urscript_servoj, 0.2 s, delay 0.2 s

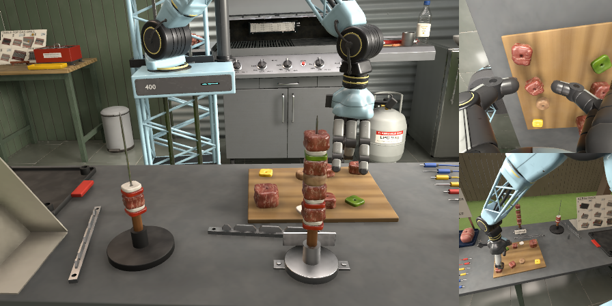R joints -49 45 -6 93 4 45 56, 567 501 881, -2 -4 -100, 97 -25 -1, 50, tips 0 -38 160, 30 125 157, 0 35 161, -30 124 157. Torso joints 501. Base. Camera 1487 181 1278, -92 1 -38, 3 100 -5
servoj([-0.8512, 0.7767, -0.0967, 1.6224, 0.0775, 0.7875, 0.9790])
rq_move(172)
set_thumb([0.000, -0.038, 0.160])
set_index([0.030, 0.125, 0.157])
set_middle([0.000, 0.035, 0.161])
set_ring([-0.030, 0.124, 0.157])
set_torso([0.501])
set_base([0.000, 0.000, 0.0000])

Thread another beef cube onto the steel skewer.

servoj([-0.8940, 0.7911, -0.0956, 1.6101, 0.1143, 0.7495, 1.0636])
rq_move(170)
set_thumb([0.000, -0.039, 0.160])
set_ring([-0.030, 0.125, 0.157])
